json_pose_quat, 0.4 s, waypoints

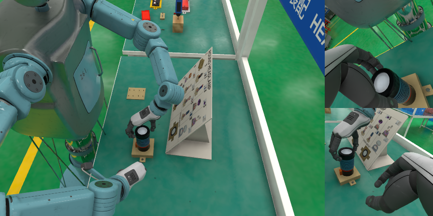R 301 -308 183, -27 40 -88, 83 56 0, 12, tips 16 28 124, 15 66 125, 6 43 74. L 323 -103 129, 0 1 -100, 94 34 1, 62, tips 16 -7 124, 24 -85 126, 6 -84 125. Base. Camera 414 -670 904, -2 67 -75, 100 4 1
{"right": {"position": [0.301, -0.308, 0.183], "rotation": [0.218, -0.453, -0.857, -0.116], "gripper": 0.012, "thumb": [0.016, 0.028, 0.124], "index": [0.015, 0.066, 0.125], "middle": [0.006, 0.043, 0.074]}, "left": {"position": [0.323, -0.103, 0.129], "rotation": [0.002, -0.575, -0.818, -0.007], "gripper": 0.062, "thumb": [0.016, -0.007, 0.124], "index": [0.024, -0.085, 0.126], "middle": [0.006, -0.084, 0.125]}, "base": [0.000, 0.000, 0.000]}

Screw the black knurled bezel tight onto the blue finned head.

{"right": {"middle": [0.007, 0.044, 0.074]}, "left": {"position": [0.322, -0.103, 0.129], "rotation": [0.003, -0.212, -0.977, -0.002], "gripper": 0.063, "thumb": [0.015, -0.008, 0.124], "middle": [0.006, -0.085, 0.125]}}
